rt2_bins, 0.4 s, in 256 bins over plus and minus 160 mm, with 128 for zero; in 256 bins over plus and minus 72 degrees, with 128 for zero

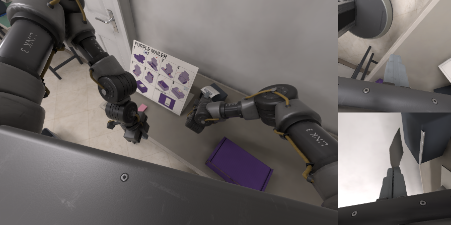R 613 -72 946, 97 -18 -16, -14 13 -98, 0. L 302 169 972, 1 -21 -98, 100 4 0, 0. Base. Camera 114 16 1551, 49 12 -86, 24 -97 0

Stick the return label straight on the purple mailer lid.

0 122 124 141 130 126 145 255 128 128 128 128 128 128 255 128 128 128
